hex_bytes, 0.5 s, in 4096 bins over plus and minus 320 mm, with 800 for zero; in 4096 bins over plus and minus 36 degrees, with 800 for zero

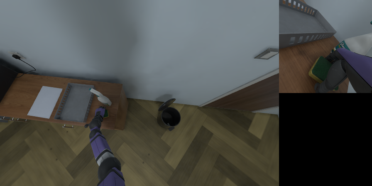R -341 950 164, 0 100 0, -23 0 97, 80, tips 15 0 122, 21 95 122, 4 95 123, -12 96 120, -28 95 102. Base. Camera 1701, 0 93 36, 100 0 0

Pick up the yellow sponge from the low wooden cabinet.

80080080080080080073D80085C8047FF79980A80079480180179E8018047AF81C800800800
